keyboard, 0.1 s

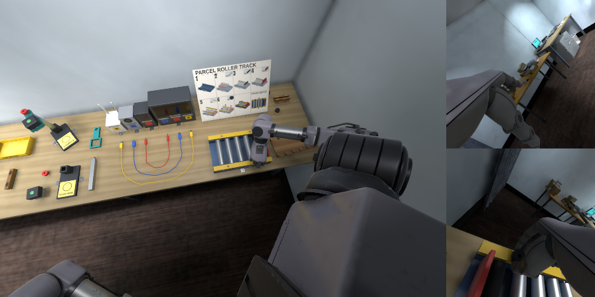R 187 846 277, 1 100 0, -5 0 -100, 25, tips 15 25 125, 22 64 126, 5 65 126, -11 40 66, -27 37 59. L -487 627 -348, 4 89 -45, 36 41 84, 96, tips 15 12 123, 26 -105 124, 5 -106 125, -16 -106 122, -40 -102 103. Base. Head -60 68. Camera 924, 0 93 37, 100 0 0

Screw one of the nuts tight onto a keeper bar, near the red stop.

R> e12 x18 thumb 1 9 -5 index -1 -4 -2 middle 0 -5 -3 ring 0 0 -1 little 0 0 -1
